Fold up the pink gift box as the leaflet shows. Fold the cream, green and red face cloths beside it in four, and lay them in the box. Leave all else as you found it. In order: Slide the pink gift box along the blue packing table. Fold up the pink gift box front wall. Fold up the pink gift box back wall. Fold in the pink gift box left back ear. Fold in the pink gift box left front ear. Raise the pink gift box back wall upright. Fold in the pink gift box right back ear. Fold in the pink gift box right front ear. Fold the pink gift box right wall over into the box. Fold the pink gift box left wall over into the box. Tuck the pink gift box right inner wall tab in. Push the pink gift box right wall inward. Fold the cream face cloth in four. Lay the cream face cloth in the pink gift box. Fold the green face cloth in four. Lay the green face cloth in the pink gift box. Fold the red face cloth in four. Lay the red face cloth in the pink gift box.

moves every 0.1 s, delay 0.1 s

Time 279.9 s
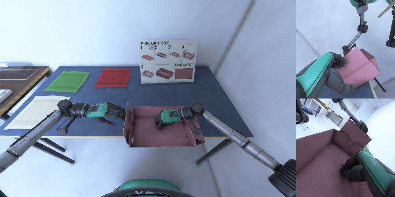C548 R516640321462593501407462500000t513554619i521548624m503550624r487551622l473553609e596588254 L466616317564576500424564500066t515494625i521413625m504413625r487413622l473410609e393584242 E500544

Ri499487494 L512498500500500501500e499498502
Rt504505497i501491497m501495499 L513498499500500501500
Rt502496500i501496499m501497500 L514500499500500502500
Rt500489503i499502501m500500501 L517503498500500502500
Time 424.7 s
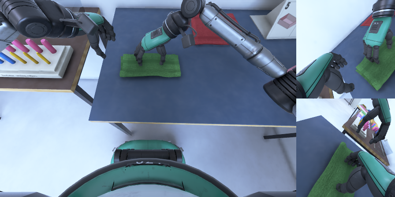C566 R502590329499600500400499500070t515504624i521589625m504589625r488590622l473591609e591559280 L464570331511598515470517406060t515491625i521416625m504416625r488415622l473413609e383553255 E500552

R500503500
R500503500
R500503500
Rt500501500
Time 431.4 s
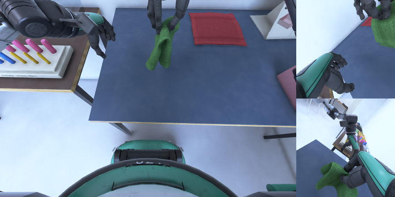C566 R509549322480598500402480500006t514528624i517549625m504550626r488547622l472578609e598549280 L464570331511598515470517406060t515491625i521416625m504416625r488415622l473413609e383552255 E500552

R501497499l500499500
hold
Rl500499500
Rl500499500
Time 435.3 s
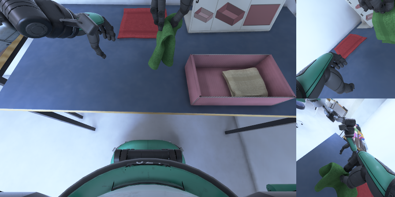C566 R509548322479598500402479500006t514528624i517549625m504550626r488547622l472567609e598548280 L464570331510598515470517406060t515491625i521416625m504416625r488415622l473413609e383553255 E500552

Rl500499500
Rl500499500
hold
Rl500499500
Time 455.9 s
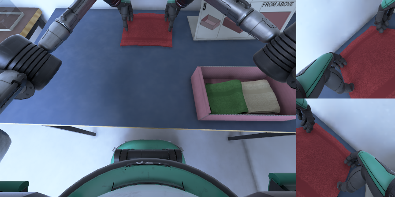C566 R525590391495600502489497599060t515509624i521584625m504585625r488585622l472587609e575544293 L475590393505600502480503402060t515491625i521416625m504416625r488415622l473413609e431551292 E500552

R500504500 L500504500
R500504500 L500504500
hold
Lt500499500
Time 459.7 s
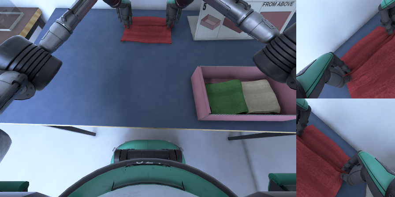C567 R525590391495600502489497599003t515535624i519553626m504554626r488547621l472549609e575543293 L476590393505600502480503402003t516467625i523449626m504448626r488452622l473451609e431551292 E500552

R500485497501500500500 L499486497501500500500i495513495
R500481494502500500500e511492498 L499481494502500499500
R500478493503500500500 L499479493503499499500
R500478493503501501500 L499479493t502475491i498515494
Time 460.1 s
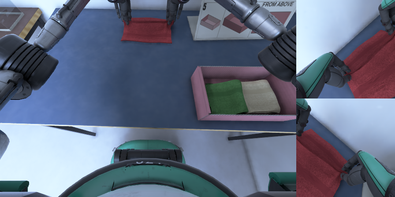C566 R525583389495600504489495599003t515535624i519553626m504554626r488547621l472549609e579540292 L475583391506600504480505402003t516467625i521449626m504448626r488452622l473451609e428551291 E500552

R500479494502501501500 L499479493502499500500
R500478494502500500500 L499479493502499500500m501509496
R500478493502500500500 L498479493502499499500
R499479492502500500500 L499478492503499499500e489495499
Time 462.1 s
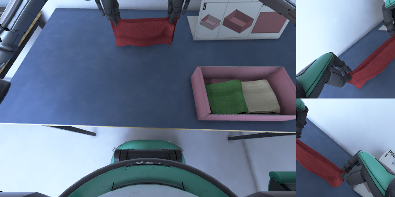C566 R520562354492598518486481597003t515536624i519554626m504554626r488547621l472549609e601538281 L470562354508598518486519403003t517467625i525450626m505448627r488452622l473451609e400555275 E500552

hold
hold
hold
hold
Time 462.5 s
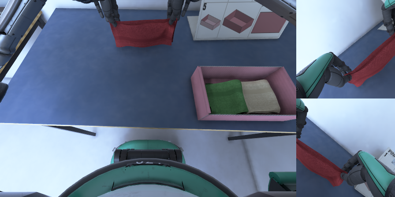C567 R520562354492598518486481597003t515536624i519554626m504554626r488547621l472549609e601538280 L470562354508598518486519403003t517467625i525449626m505448627r488452622l473451609e400555275 E500552

L500499499
hold
hold
hold
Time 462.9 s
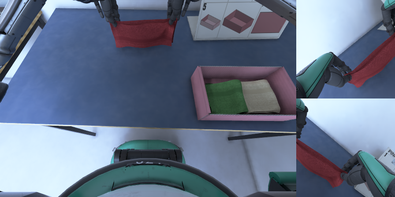C566 R520562354492598518486481597003t515536624i519554626m504554626r488547621l472549609e601538281 L470562353508598518486519403003t517467625i525449626m505448627r488452622l473451609e400555275 E500552

hold
hold
hold
hold
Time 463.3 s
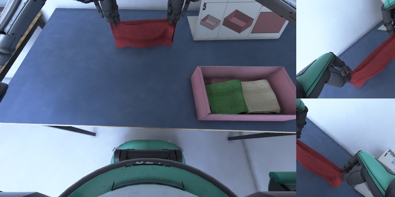C566 R520562354492598518486481597003t515536624i519554626m504554626r488547621l472549609e601538281 L470562353508598518486519403003t517467625i525449626m505448627r488452622l473451609e400555275 E500552

hold
hold
hold
hold
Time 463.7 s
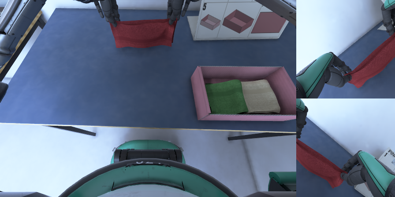C566 R520562354492598518486481597003t515536624i519554626m504554626r488547621l472549609e601538281 L470562353508598518486519403003t517467625i525449626m505448627r488452622l473451609e400555275 E500552

hold
hold
hold
hold
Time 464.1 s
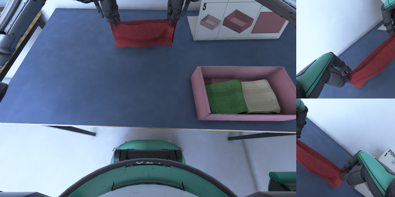C566 R520562354492598518486481597003t515536624i519554626m504554626r488547621l472549609e601538281 L470562353508598518486519403003t517467625i525449626m505448627r488452622l473451609e400555275 E500552

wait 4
R500504494e503498498 L499504495
R499509490501500500500 L498509490
R498511488 L498511487501500500500
R498511487 L498511487
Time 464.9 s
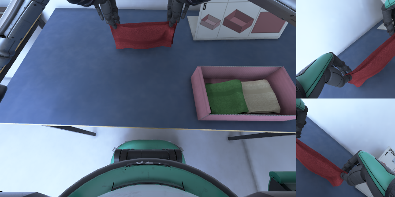C567 R519564351492598519486480597003t515536624i519554626m504554626r488547621l472549609e602539279 L470564351508598518486519403003t517467625i525449626m505448627r488452622l473451609e398557272 E500552

R500510488501500500500 L498511488501500499500e490501489
R501510489 L499510489502500499500
R500510488502500500500 L499509488
R501509488 L499509488502500500500
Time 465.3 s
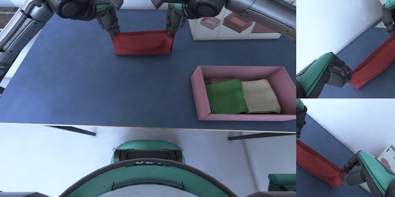C567 R519569346492598520486479597003t515536624i519554626m504554626r488547621l472549609e604541277 L469569346508597521487522403003t517467625i525449626m505448627r488452622l473451609e394558268 E500552

R501510488501500500500 L499509488
R501510488501500500500 L499510488501500500500
R501510488502500500500 L499510488501500500500
R501510487 L499510487502500500500
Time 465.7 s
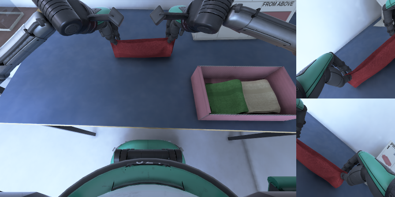C567 R519572342492597522486477596003t515536624i519554626m504555626r488547621l472549609e606542275 L469572341509597522487523404003t517467625i525449626m505448627r488452622l473451609e392559264 E500552

R500509488501500500500 L500509488
R500509488501500500500 L499509488501500500500
R501509489502500500500 L499509489
R501509489 L500509489501500500500
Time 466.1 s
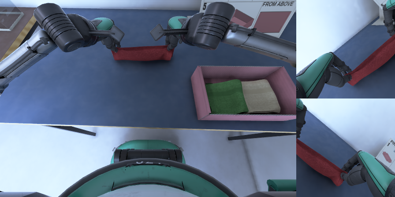C567 R519577336491597525486474596003t515536624i519554626m504555626r488547621l472549609e608545271 L469577336509597525487526404003t517467625i525449626m505448627r488452622l473451609e389560259 E500552

R500509489501500500500 L500509488502500500500
R500509489501500500500e503501495 L500509488
R500509489501500500500e503501495 L499509489
R501509489501500500500e503502495 L499509490501500500500
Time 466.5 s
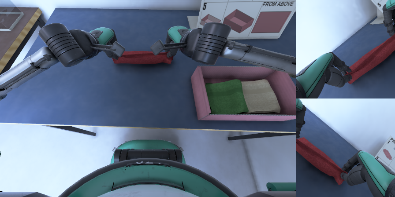C566 R519581331491596526486473595003t515536624i519554626m504555626r488547621l472549609e610546269 L469581331509596527487528405003t517467625i525449626m505448627r488452622l473451609e387560255 E500552

R500509490501500500500 L500509490
R500508491 L500508490501500500500
R500508491 L499507490
R501508490501500500500 L499508490
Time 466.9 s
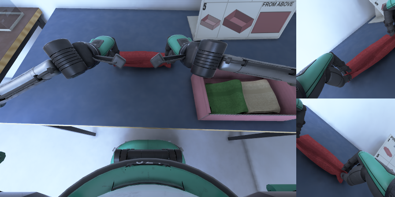C567 R519585327491596528487471595003t515536624i519554626m504555626r488547621l472549609e610548267 L469585327509596528487529405003t517466625i525449626m505448627r488452622l473451609e385560251 E500552

R501508489 L500508489
R501508488 L500509488
R500505492
R500502497 L500501497
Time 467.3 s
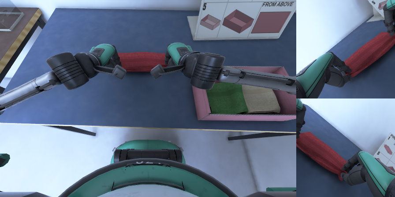C566 R519588323491595528487470595003t515536624i519554626m504555626r488547621l472549609e611549266 L469588323509596528487529405003t517466625i525449626m505448627r488452622l473451609e384561249 E500552

hold
hold
R500498500i501484494 L499499500
Rt502509497i502496498m500502499r499510502l497509502 L499498500t499486495i495504498m499499498r499491501l497492502
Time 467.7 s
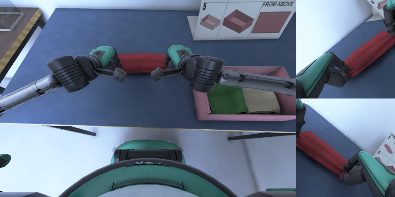C566 R519588322491595528487471595003t515536624i520554626m504555626r488547621l472549609e611550266 L469588322509596528487529405003t517466625i525449626m505448627r488452622l473451609e384561248 E500552

R500497500t500486501i501519501m500515500r499524503l498523503 L500497500t498508500i497486502m499486500r499476502l497479503
R500497500t499470501i499528500m500527500r499540501l500537500 L500497500t498523500i499469501m499467501r499470500l499469501
R500497500t499467500i499530498m501529499r500528499l502529498 L500497500t499525499i499469499m500473499r500472499l503472498
R500497499t500480499i499519498r501514498 L500497499t500518499i498480497m501485498r501485498
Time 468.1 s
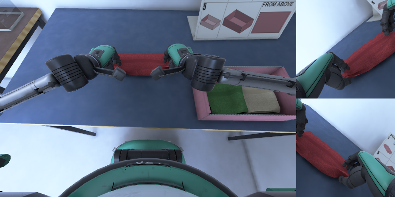C566 R519588323491595528487471595054t515511625i521580627m504581626r486583624l470584611e611549266 L469587322509596528487529405047t515485625i522424628m504420627r486422623l471420611e384560249 E500552

R500497498i500509499m500509499r501507498l502507498 L500497498t500506500i499491498m500496498r501493499
R500496498 L500496498t500501500l500498499
R500495499l501503499 L500495499m500499500
R500494499 L500494499
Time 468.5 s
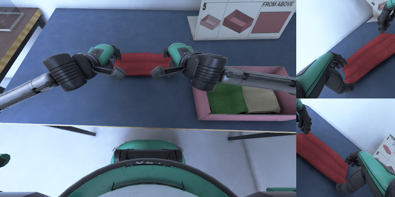C566 R519586322491595529487470595070t515504624i521589626m504589625r487590622l472591609e611549266 L469586322509596528487529405059t515491624i521416626m504416625r487415622l472414609e384560249 E500552

R500491499 L500491499
R500488500 L500486500500501500500
R500486502498498500500 L496480504497502501500
R500486504495495499500 L491477508493504501500
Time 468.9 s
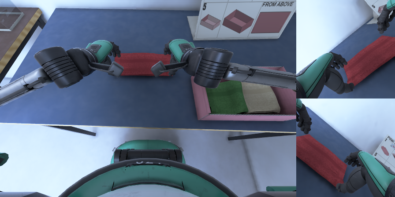C566 R519581322491596527486472595070t515504624i521589626m504589625r487590622l472592608e612547266 L468580322509596526485527405059t515490624i521416626m504416625r487415622l472413609e384558251 E500552

R500487505494494499500 L485480510493505501500
R500487505494494499500e502486503 L481485511496506501500
R497489506496492499500 L479488512498506500500
R495492507497489498500 L478488512498506500500
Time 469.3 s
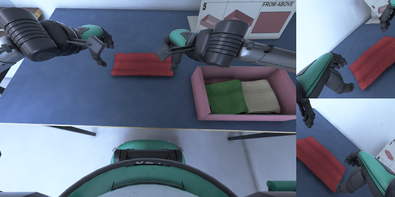C566 R519576324490598519475480595070t515504624i521589626m504589625r487590622l472592608e612542268 L461573327510598518477520405059t515490624i521416626m504416625r487415622l472413609e380550249 E500552

R494495507497488497500 L478488512498506500500
R494496508497488497500 L479489512498506500500e492482492
R494496508497488498500 L487493508499504500500
R494495507497488498500
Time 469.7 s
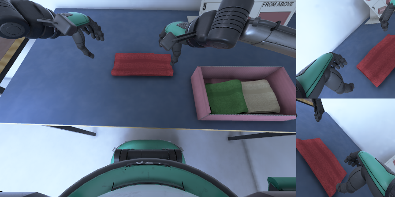C566 R516575327492599512458485590070t515504624i521589626m504589625r487590622l472592608e611540270 L453569331511598515469517406059t515490624i521416626m504416625r487415622l472413609e377544246 E500552

R494495507498488498500
R494495507498489498500
R496497504499493499500
hold
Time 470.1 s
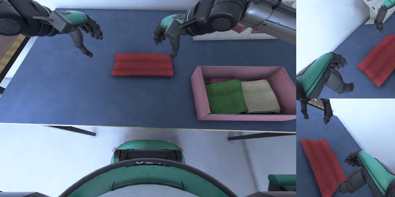C566 R514573330493599508445489583070t515504624i521589626m504589625r487590622l472592608e609539272 L453569331511598515469518406059t515490624i521416626m504416625r487415622l472413609e377543246 E500552

hold
hold
hold
R496501500499493499500
R492503500499487499500
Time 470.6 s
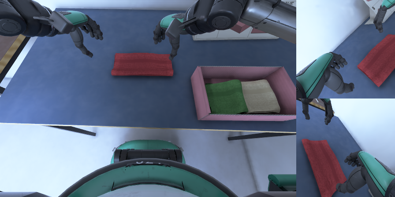C566 R514573330493599508441490580070t515504624i521589626m504589625r487590622l472592608e609539272 L453569331511598515469518406059t515490624i521416626m504416625r487415622l472413609e377544246 E500552

R490504500500484499500
R489504500500484499500
R489504500499484498500
R490503500499484498500
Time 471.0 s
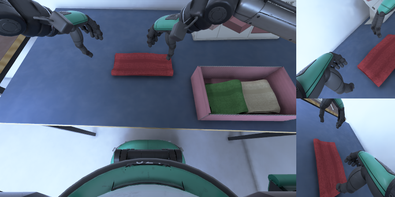C566 R509575330494600505424492564070t515504624i521589626m504589625r487590622l472592608e607540275 L453569331511598515469518406059t515490624i521416626m504416625r487415622l472413609e377544246 E500552

R490503500500484499500e493498507
R490503500500484499500
R489504499500484499500
R490505499499484499500
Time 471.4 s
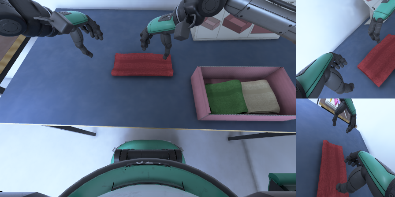C566 R505577330495600503411494545070t515504624i521589626m504589625r487590622l472592608e603540278 L453569331511598515469518406059t515490624i521416626m504416625r487415622l472413609e377544246 E500552

R490504499499484499500
R490503500500484499500
R489503500500484498500
R489504499500484498500
